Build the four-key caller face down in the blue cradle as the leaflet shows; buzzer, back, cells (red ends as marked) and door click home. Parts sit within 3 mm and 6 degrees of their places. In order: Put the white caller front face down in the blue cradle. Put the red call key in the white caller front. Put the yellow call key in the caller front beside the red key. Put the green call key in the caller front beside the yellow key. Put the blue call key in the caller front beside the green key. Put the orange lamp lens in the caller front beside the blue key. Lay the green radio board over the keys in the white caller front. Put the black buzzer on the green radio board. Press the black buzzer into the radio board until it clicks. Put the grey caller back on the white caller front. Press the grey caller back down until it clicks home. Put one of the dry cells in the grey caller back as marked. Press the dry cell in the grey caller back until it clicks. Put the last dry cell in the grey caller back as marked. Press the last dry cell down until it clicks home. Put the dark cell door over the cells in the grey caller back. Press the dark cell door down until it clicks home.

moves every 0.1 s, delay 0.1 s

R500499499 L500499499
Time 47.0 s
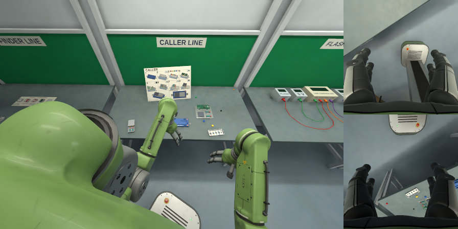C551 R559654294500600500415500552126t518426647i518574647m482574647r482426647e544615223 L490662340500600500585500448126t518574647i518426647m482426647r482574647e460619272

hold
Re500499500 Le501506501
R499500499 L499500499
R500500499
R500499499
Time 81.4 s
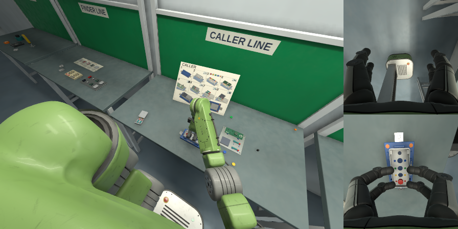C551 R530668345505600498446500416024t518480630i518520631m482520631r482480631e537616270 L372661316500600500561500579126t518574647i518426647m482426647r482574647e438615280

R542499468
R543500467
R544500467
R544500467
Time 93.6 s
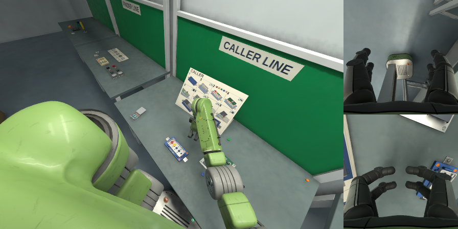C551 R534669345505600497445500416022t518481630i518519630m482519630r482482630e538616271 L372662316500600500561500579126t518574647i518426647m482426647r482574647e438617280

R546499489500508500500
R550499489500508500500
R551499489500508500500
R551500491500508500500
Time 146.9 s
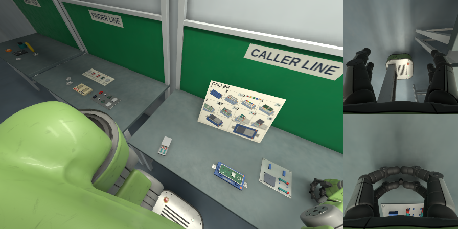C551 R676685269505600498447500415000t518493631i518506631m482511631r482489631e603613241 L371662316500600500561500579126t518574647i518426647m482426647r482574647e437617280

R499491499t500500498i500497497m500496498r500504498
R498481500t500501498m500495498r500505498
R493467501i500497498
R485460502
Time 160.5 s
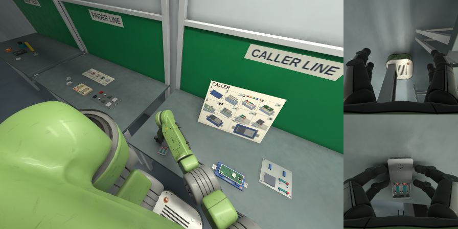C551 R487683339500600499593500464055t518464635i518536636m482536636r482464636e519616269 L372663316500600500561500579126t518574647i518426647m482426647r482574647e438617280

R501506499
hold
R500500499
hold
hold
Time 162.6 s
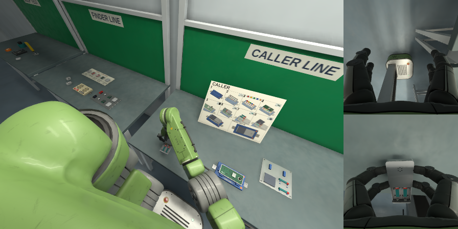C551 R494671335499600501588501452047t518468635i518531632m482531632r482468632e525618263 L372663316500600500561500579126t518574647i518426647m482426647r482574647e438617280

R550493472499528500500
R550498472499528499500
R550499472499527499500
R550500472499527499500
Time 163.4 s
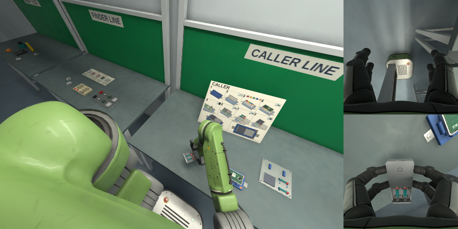C551 R534668313499600501528502404047t518468635i518531632m482531632r482468632e542626238 L372663316500600500561500579126t518574647i518426647m482426647r482574647e437617280

R550501472498528499500
R550502472499528499500
R550502471499527499500
R550503472499527500500
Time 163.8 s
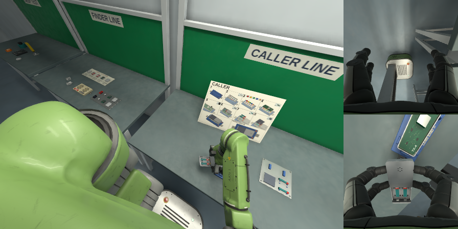C551 R555668302499600501489501401047t518468635i518531632m482531632r482468632e545628228 L372663316500600500561500579126t518574647i518426647m482426647r482574647e437617280

R547505473500526500500
R541509476499522499500t500509497i500489497m500488497
R533510481499517499500
R522512488499510499500
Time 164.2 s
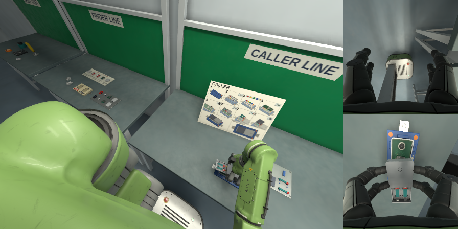C551 R573670292499600501456500410047t518468634i518531632m482531632r482468632e546629223 L372663316500600500561500579126t518574647i518426647m482426647r482574647e437617280

R512512493500505499500
R505508497
hold
hold
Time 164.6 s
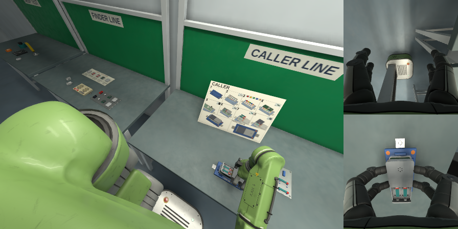C551 R579674288499600501447500415047t518468634i518531632m482531633r482468632e546632222 L372663316500600500561500579126t518574647i518426647m482426647r482574647e437617280

hold
R500503499
R500506499500500499500
R500507499
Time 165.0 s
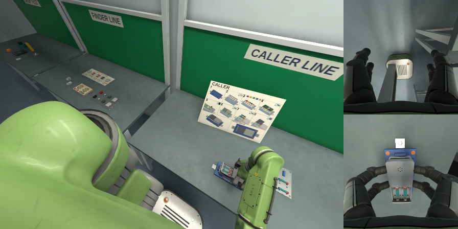C551 R579675288500600500447500415047t518468634i518531632m482531633r482468632e546632222 L372663316500600500561500579126t518574647i518426647m482426647r482574647e437617280

R500506499
R501505499500500500500
R501505499
R500503499
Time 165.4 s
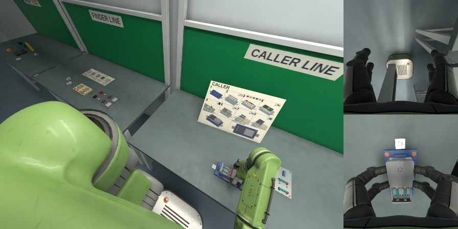C551 R580677288501600500447501415047t518468634i518531632m482531633r482468632e546633221 L372663316500600500561500579126t518574647i518426647m482426647r482574647e437617280

hold
Rt500509496r500513497
hold
hold
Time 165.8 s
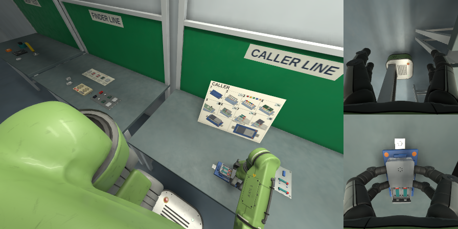C551 R579678288501600500447501415047t518468634i518531632m482531633r482468632e546634221 L372663316500600500561500579126t518574647i518426647m482426647r482574647e437617280

hold
hold
hold
hold
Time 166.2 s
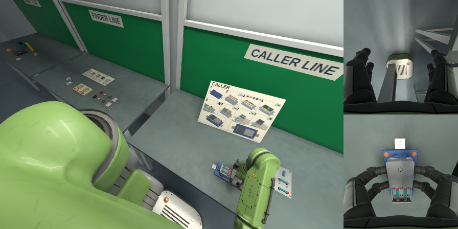C551 R579678288501600500447501415047t518468634i518531632m482531633r482469632e546634221 L372663316500600500561500579126t518574647i518426647m482426647r482574647e437617280

hold
hold
hold
hold
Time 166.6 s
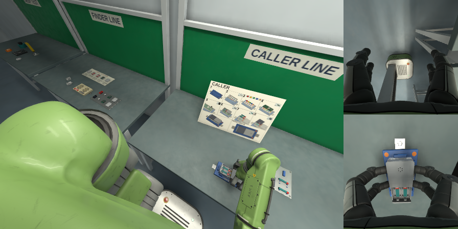C551 R579678288501600500447501415047t518468634i518531632m482531633r482469632e546634221 L372663316500600500561500579126t518574647i518426647m482426647r482574647e437617280

hold
hold
hold
hold
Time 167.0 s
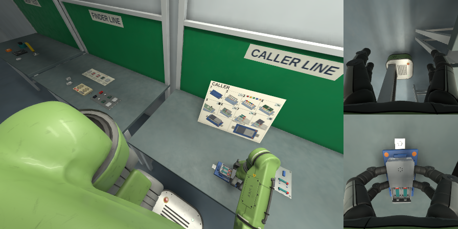C551 R579678288501600500447501415047t518468634i518531632m482531633r482469632e546634221 L372663316500600500561500579126t518574647i518426647m482426647r482574647e437617280

Rt500505499i500494499m500494499r500506499
Rt500501500i500499500m500499500r500501500
Rt500499501i500501501m500501501r500499501
Rt500498503i500501503m500501503r500499503
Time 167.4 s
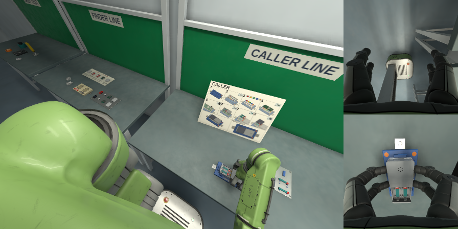C551 R579678288501600500447501415049t518468634i518532633m482532633r482468633e546634221 L372663316500600500561500579126t518574647i518426647m482426647r482574647e437617280

Ri500502504m500502504r500498504
Rt500498504i500502505m500502505r500498505
Rm500501503
Rt500497502i500502501m500501501r500498501
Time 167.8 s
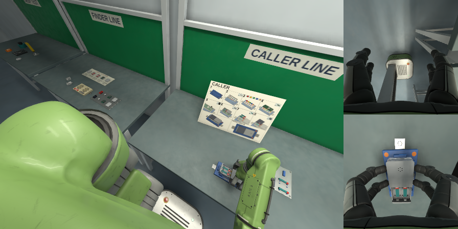C551 R579678288501600500447501415054t518465638i518535638m482535638r482465638e546634221 L372663316500600500561500579126t518574647i518426647m482426647r482574647e437617280

Ri500502500m500502500r500498500
Rt500498500
R501498499t500499499m500502500
R501495499i500501500r500499500
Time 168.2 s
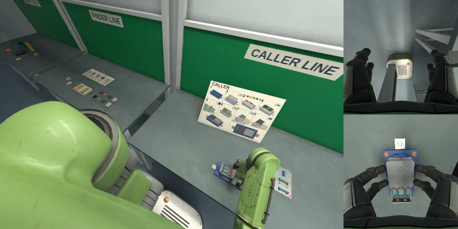C551 R579678288501600500447501415058t518462640i518537638m482537639r482463638e546634221 L372663316500600500561500579126t518574647i518426647m482426647r482574647e437617280

R500492499
R500490499
R500490499
R500492499
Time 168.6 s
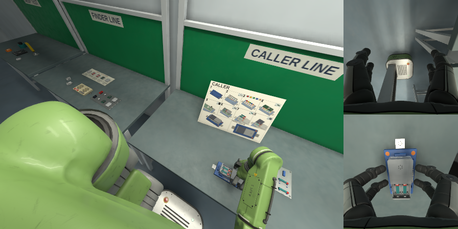C551 R579675288501600500447501415059t518462639i518537638m482538639r482462638e546632221 L372663316500600500561500579126t518574647i518426647m482426647r482574647e437617280

R500495500
hold
R501499499
hold
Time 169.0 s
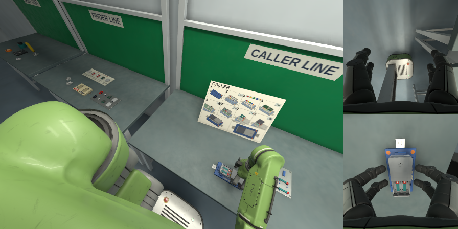C551 R579673288501600500447501415059t518462639i518537638m482538639r482462638e546631222 L372663316500600500561500579126t518574647i518426647m482426647r482574647e437617280

hold
hold
hold
hold
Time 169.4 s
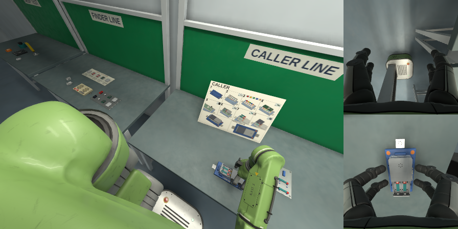C551 R579673288501600500447501415059t518462639i518537638m482538639r482462638e546631222 L372663316500600500561500579126t518574647i518426647m482426647r482574647e437617280

hold
hold
hold
hold
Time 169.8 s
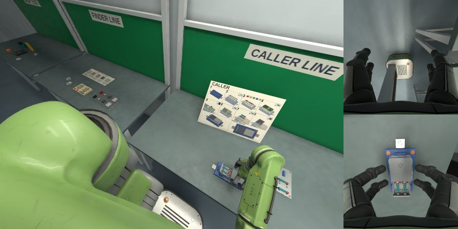C551 R579673288501600500447501415059t518462639i518537638m482538639r482462638e546631222 L372663316500600500561500579126t518574647i518426647m482426647r482574647e437617280

hold
hold
hold
hold
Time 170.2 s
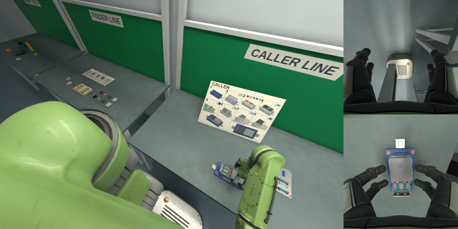C551 R579673288501600500447501415059t518462639i518537638m482538639r482462638e546631222 L372663316500600500561500579126t518574647i518426647m482426647r482574647e437617280

hold
hold
R500500499499500499500t500503497i500496495m500496495r500504495
R500500499498500498500t500505493i500495493m500495493r500505493
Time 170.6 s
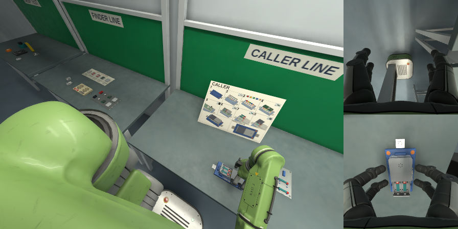C551 R579673288501600500447501415059t518462639i518537638m482537638r482463638e546631222 L372663316500600500561500579126t518574647i518426647m482426647r482574647e437617280

R500500499498500497500i500496493m500496493r500504493
R500500500498500496500i500496496m500496496r500504496
R501500499498500496500i500496499m500496499r500505499
R500500499498500497500t500502499i500495500m500496500r500505500
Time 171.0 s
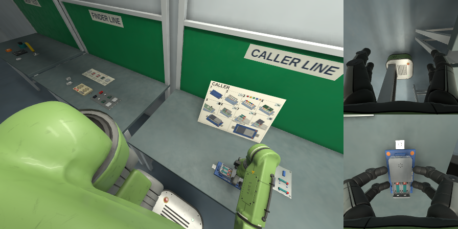C551 R579673288506600497447500415048t518467632i518531631m482531631r482469631e546631222 L372663316500600500561500579126t518574647i518426647m482426647r482574647e437617280

R500501499498500497500t500503499i500495500m500495500r500505500
R500501500498500497500t500504499i500495500m500495500r500505500
R501501500498500497500t500503500i500495500m500495500r500505500
R501500499498500497500t500505500i500495500m500495500r500505500
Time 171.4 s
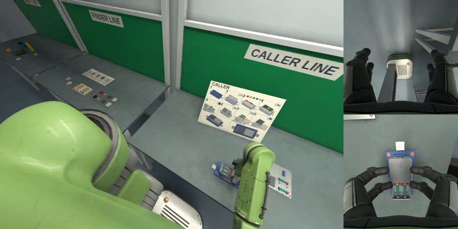C551 R579673288510599494447500415039t518471631i518525631m482525631r482475631e546631223 L372663316500600500561500579126t518574647i518426647m482426647r482574647e437617280

R500500499498500497500t500505500i500495500m500495500r500505500
R500501499498500497500t500505500i500495500m500495500r500505500
Rt500504500i500495500m500495500r500505500
R500501499t500504500i500495500m500495500r500505500
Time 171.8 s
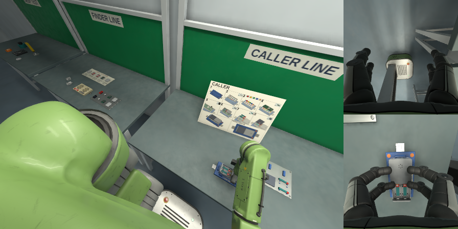C551 R580673288514599491447500415027t518476631i518519631m482520631r482481631e546630223 L372663316500600500561500579126t518574647i518426647m482426647r482574647e437617280

R500501499t500504500i500495500m500495500r500505500
Rt500504500i500495500m500495500r500505500
R501501499t500505500i500495500m500495500r500505500
R501502499t500505500i500495500m500495500r500505500
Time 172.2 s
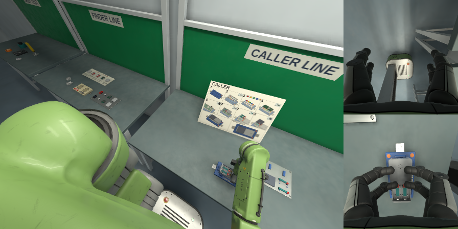C551 R580674288515599491447500415017t518481631i518514631m482514631r482486631e546630223 L372663316500600500561500579126t518574647i518426647m482426647r482574647e437617280

R500504499t500505500i500495500m500495500r500505500
R500506499t500505500i500495500m500495500r500505500
R500508499t500505500i500495500m500495500r500505500
R500510498t500505500i500496500m500495500r500504500
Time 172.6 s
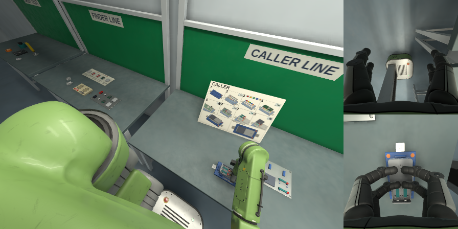C551 R580675288514599491447500415004t518488631i518507631m482508630r482493630e546631223 L372663316500600500561500579126t518574647i518426647m482426647r482574647e437617280

R500513497t500505500
R500516497t500505500
R500518497t500502498i500496498m500498500r500502500
R500519496t500502497i500495497r500503500
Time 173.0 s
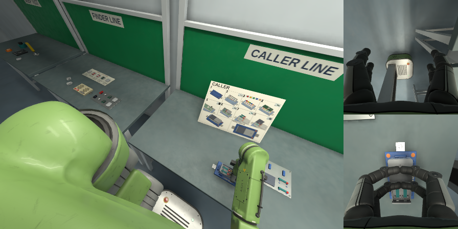C551 R580676289514599493447502415000t518493632i518506631m482506628r482494628e546632224 L372663317500600500561500579126t518574647i518426647m482426647r482574647e438618281

Rt500502498
Rt500502499i500496498
Rt500502499
Rr500503503
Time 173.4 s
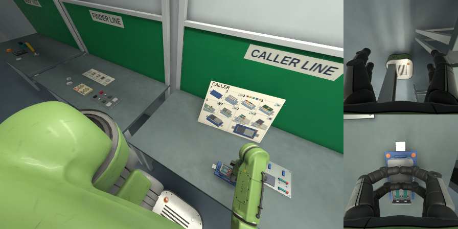C551 R580677289513599494447502415000t518492631i518504631m482507626r482494626e546633223 L372663317500600500561500579126t518574647i518426647m482426647r482574647e438618281

hold
hold
R500507498t500501498i500498498m500498503r500502503
R500497498t500497499i500503499m500502504r500498504
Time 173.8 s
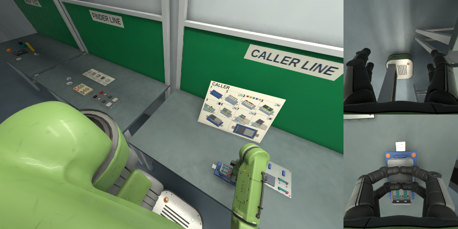C551 R580677289513599494447502415000t518492631i518504631m482507626r482493626e546633223 L372663317500600500561500579126t518574647i518426647m482426647r482574647e438617281

R501487499t500494500i500509500m500507504r500493504
R501478500t500494500i500510500m500508502r500492502
R500475499t500496501i500507501m500506501
R500478498
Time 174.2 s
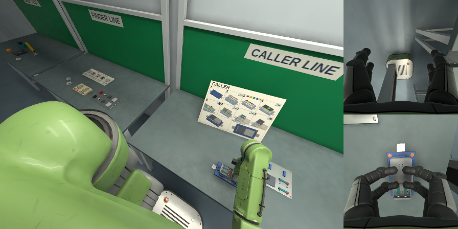C551 R579670288514599491447500415011t518486630i518513630m482513630r482487630e546629223 L372662316500600500561500579126t518574647i518426647m482426647r482574647e437617280

R500484498
R501490499
hold
hold
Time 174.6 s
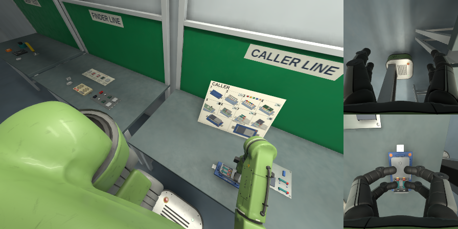C551 R580664288514599491447500415013t518485631i518514631m482515630r482485630e546625224 L372663316500600500561500579126t518574647i518426647m482426647r482574647e437617280

hold
hold
R509500498501500501500
R520501496502500503500
R534502494504500505500
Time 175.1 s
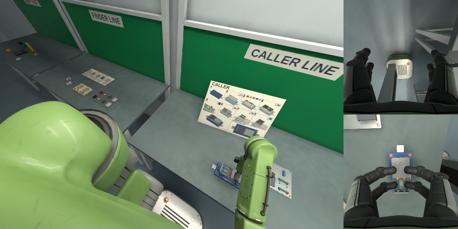C551 R581664288514599491447500415013t518485631i518514631m482515630r482485630e546625224 L372663316500600500561500579126t518574647i518426647m482426647r482574647e437617280

R544503492505500507500
R552503490506500509500
R556503488506500509500
R557502486506500509500
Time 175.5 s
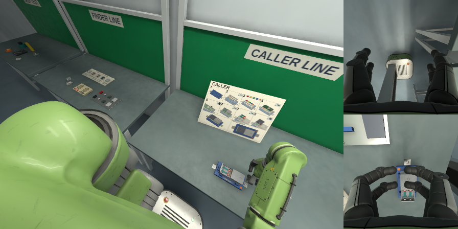C551 R597666285504600498447500415013t518485631i518514631m482515630r482485630e552626228 L372663316500600500561500579126t518574647i518426647m482426647r482574647e437617280

R556502485506500509500
R555502483506500509500
R552504483506500508500
R543511485506500507500e534489503 Le500501500
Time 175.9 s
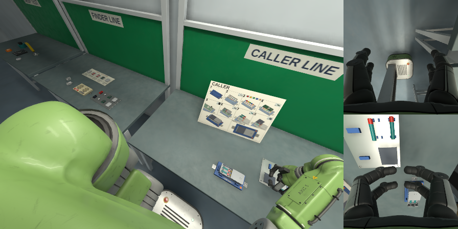C551 R617666281491599505447499415013t518485631i518514631m482515630r482485630e566623233 L372663316500600500561500579126t518574647i518426647m482426647r482574647e437617280

R531518488505500506500
R517520493503500504500
R506517497
R500509500
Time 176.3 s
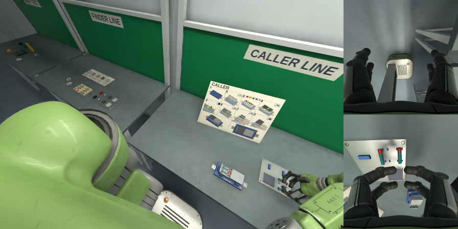C551 R633673275479597513447500415013t518485631i518514631m482515630r482485630e577621234 L371663316500600500561500579126t518574647i518426647m482426647r482574647e437618280

R499503500
hold
hold
hold
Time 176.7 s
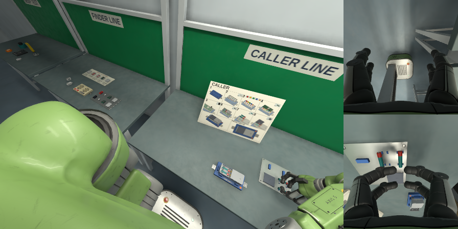C551 R634676275480597513447500415013t518485631i518514631m482515630r482485630e578622233 L372663316500600500561500579126t518574647i518426647m482426647r482574647e437618280

hold
R499505499
R499511499
R500515499
R501515499
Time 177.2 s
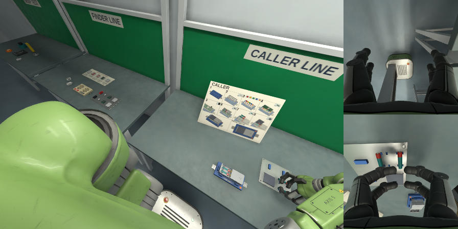C551 R634677275480597513447500415013t518485631i518514631m482515630r482485630e577623233 L372663316500600500561500579126t518574647i518426647m482426647r482574647e437618280

R500512499
R500509499
R499506499
R500504499
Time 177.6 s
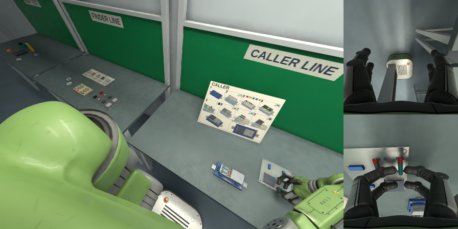C551 R634684275480597513447500415013t518485631i518514631m482515630r482485630e577625233 L372663316500600500561500579126t518574647i518426647m482426647r482574647e437618280

hold
hold
hold
Rt500507500i500495500m500495500r500505500
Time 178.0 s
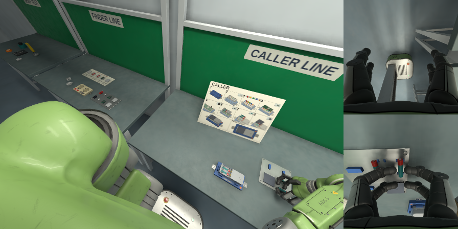C551 R634685275480597513447500415013t518485631i518514631m482515630r482485630e577626233 L372663316500600500561500579126t518574647i518426647m482426647r482574647e437618280

R499499499
Ri500495500m500495500r500505500
Rt500499499m500495500r500505500
Rt500499499i500500499m500495500r500505500
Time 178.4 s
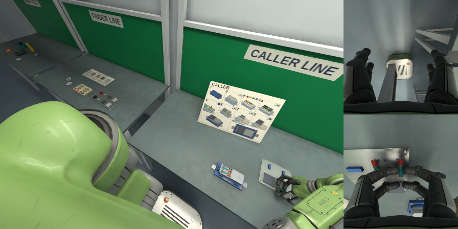C551 R634684275480597513447500415005t518490632i518511631m482510631r482490631e577626233 L372663316500600500561500579126t518574647i518426647m482426647r482574647e437618280

Ri500500499m500495500r500505500
Rt500502499i500496498m500498499r500501499
Rt500505498i500493497m500496497r500504497
R500495499
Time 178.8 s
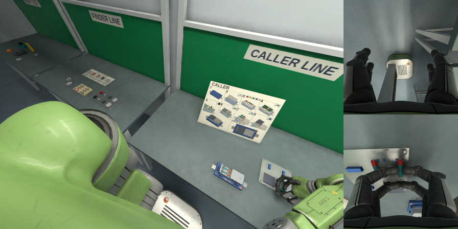C551 R634685275480597513447500415005t518489631i518510631m482506631r482493631e577626233 L372663316500600500561500579126t518574647i518426647m482426647r482574647e437618280

R500486499i500493497r500504497
R494475501
R483465504
R470465508
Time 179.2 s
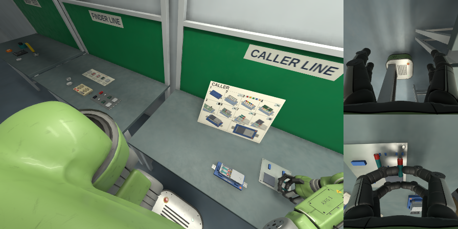C551 R633679275480597513447500415005t518490631i518510631m482506630r482494630e577624233 L371663316500600500561500579126t518574647i518426647m482426647r482574647e437618280

R458472511
R449483514
R446490515
R445496515
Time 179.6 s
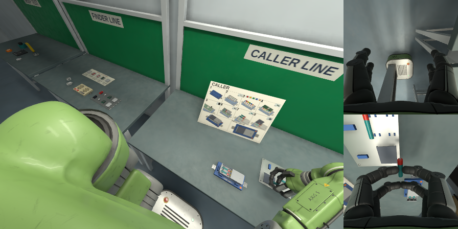C551 R618668280481597513447501415005t518490631i518510631m482506630r482494630e566622231 L372663316500600500561500579126t518574647i518426647m482426647r482574647e437618280

R445499515
R444500515
R444500515
R445501515
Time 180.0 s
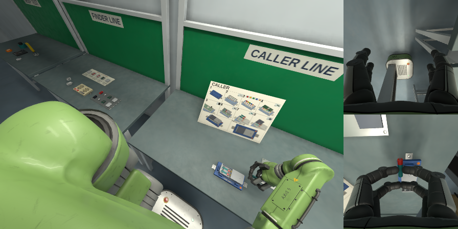C551 R595667286481597513447500415005t518490631i518510631m482506630r482494630e554626227 L372663316500600500561500579126t518574647i518426647m482426647r482574647e437618280

R445503514
R449506513
R455509512
R467511509
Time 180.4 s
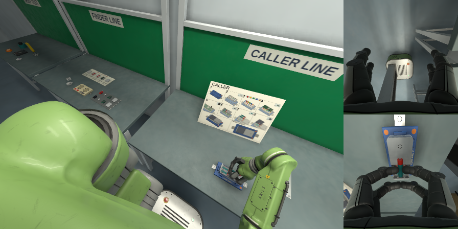C551 R571668293481597512447500415005t518490631i518510631m482506630r482494630e547630222 L372663316500600500561500579126t518574647i518426647m482426647r482574647e437618280

R481513505
R492511502
R498505500
hold
